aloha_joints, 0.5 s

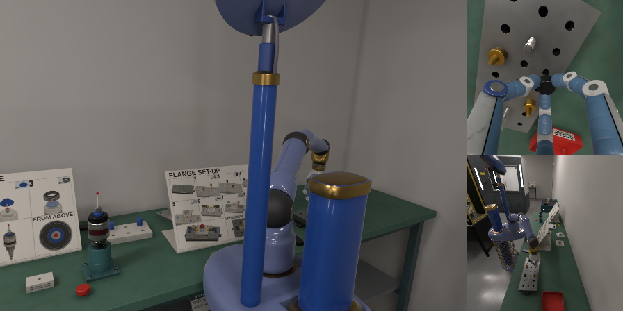R joints 49 61 -21 48 19 74 -59, 404 -526 91, 0 0 -100, 99 -11 0, 17, tips 0 -15 146, 15 9 146, -15 8 146. Torso joints 586. Base. Camera -664 606 641, 82 -52 -23, -53 -85 5
[0.852, 1.063, -0.358, 0.838, 0.331, 1.286, -1.023, 0.12, 0.000, -0.015, 0.146, 0.015, 0.009, 0.146, -0.015, 0.008, 0.146, 0.586, 0.000, 0.000, 0.000]

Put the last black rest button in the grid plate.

[0.850, 1.057, -0.357, 0.854, 0.332, 1.268, -1.027, 0.02, 0.000, 0.004, 0.136, -0.009, -0.005, 0.129, 0.011, -0.006, 0.128, 0.587, 0.000, 0.000, 0.000]
